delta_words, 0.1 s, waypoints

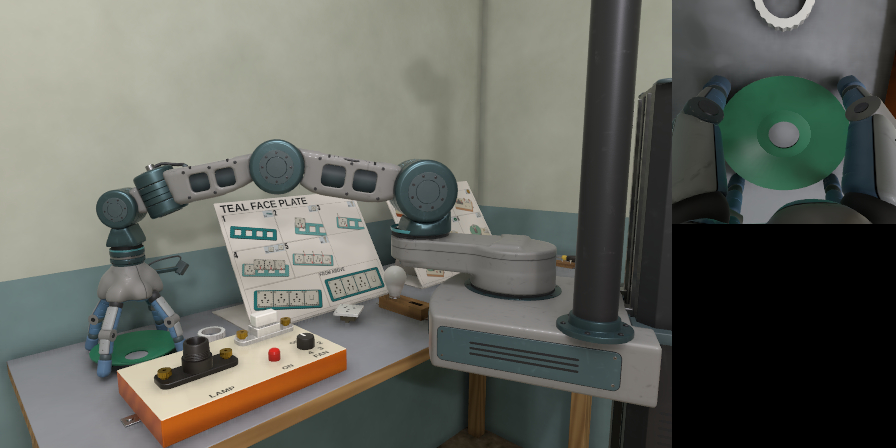R -385 352 831, 0 100 0, -16 0 -99, 160, tips 0 -93 157, 93 0 157, 0 94 158, -93 0 158. Base. Camera 374, 0 15 99, 100 2 0

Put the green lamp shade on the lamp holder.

R up 1 tipaway 0t500505500i494500500m500495500r505500500 B500500500
